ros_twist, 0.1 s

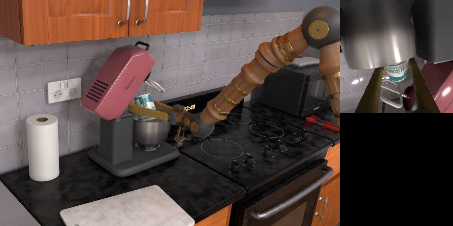R 1002 186 229, 99 11 -5, -11 99 3, 87. Camera -184 1186 806, 66 -66 -36, -68 -73 8

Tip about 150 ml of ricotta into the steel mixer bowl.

twist: {linear: {x: 0.000, y: 0.000, z: 0.000}, angular: {x: 0.00, y: 0.00, z: 0.00}}
gripper: {position: 0.076}
